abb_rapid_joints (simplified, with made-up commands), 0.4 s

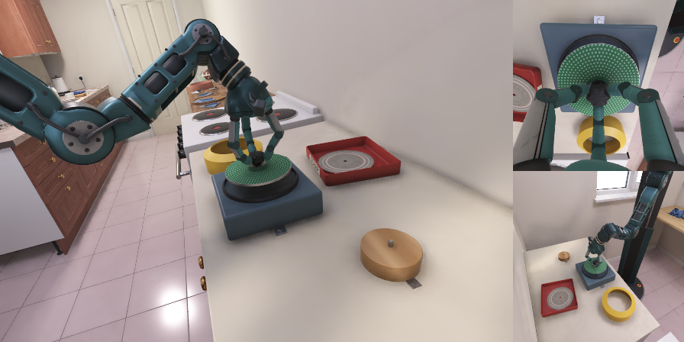R joints 24 28 92 -29 -91 -139, 496 -245 1029, 0 0 -100, -28 96 0, 33, tips 0 -25 151, 21 12 151, -21 12 151. Torso joints 813. Base. Camera 38 -553 1263, 74 51 -45, 50 -86 -15
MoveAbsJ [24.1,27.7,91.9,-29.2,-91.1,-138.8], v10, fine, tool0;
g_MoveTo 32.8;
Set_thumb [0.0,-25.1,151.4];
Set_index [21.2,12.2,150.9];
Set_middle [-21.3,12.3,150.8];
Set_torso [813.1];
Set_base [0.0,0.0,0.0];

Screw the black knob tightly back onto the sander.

MoveAbsJ [25.4,26.0,94.7,-22.4,-86.8,-149.7], v80, fine, tool0;
g_MoveTo 14.9;
Set_thumb [0.0,-7.0,143.4];
Set_index [-0.8,-0.5,138.8];
Set_middle [0.8,-0.1,138.7];
